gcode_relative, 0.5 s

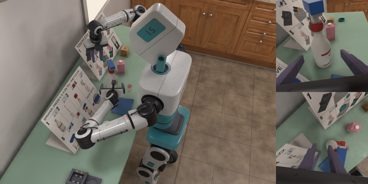R 490 -88 280, 9 -9 -99, -72 -70 -1, 36. L 384 -63 113, 38 -78 -50, -90 -43 -1, 116. Base. Camera -166 994 1457, 22 -61 -76, -93 -37 3

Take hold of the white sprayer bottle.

T2 G91 G1 X4.1 Y0.1 Z-8.2 A0.6 B0.3 C-0.9 S116.3
